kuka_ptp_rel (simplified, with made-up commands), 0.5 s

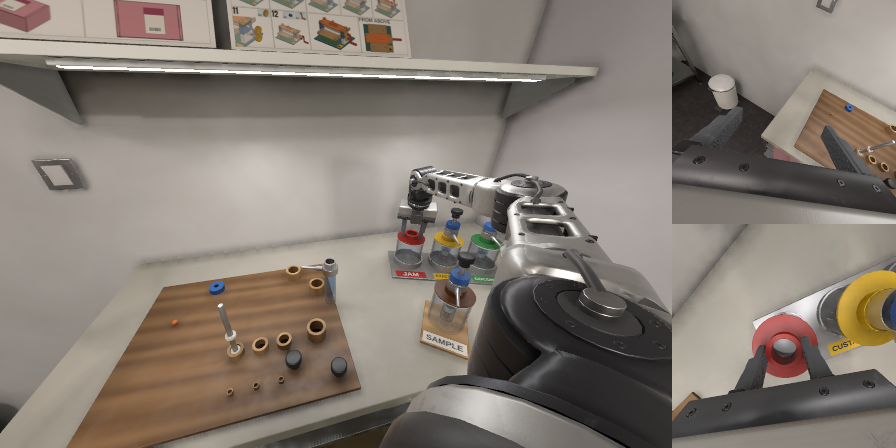R joints 85 85 -95 54 -92 72 35, 347 -718 984, 10 -19 -98, -90 -43 0, 46. L joints 129 81 -116 139 -123 56 59, 447 252 1168, 82 -18 -54, -20 -98 2, 110. Torso joints 470. Base. Head -48 29. Camera 98 -61 1371, 59 -65 -47, -74 -67 0

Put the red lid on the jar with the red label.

R: PTP_REL {A1 3.11, A2 2.94, A3 2.33, A4 5.52, A5 -4.78, A6 3.36, A7 3.34}
R: GRIP(35.5)
L: PTP_REL {A1 0.17, A2 1.46, A3 -0.03, A4 0.26, A5 0.38, A6 -0.31, A7 -1.17}
